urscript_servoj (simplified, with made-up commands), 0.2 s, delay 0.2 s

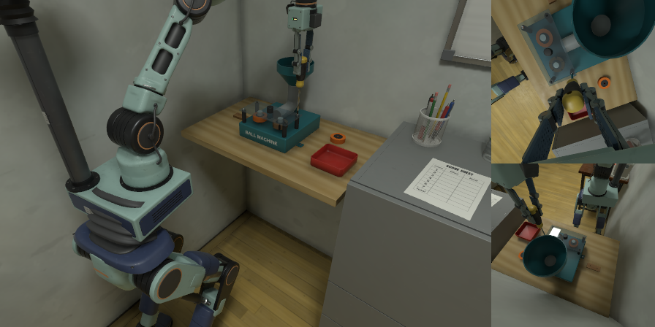R joints 5 37 -42 55 23 95 69, 541 -249 1089, -1 -1 -100, 95 -31 0, 32. Torso joints 259. Base. Camera -452 -622 1425, 70 43 -57, 50 -86 -2
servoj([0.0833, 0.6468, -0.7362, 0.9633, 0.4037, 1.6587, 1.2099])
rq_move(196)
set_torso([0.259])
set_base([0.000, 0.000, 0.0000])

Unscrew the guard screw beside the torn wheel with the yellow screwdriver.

servoj([0.1710, 0.6094, -0.5385, 0.9691, 0.2938, 1.6292, 0.3257])
rq_move(212)
set_base([0.000, 0.000, -0.0001])
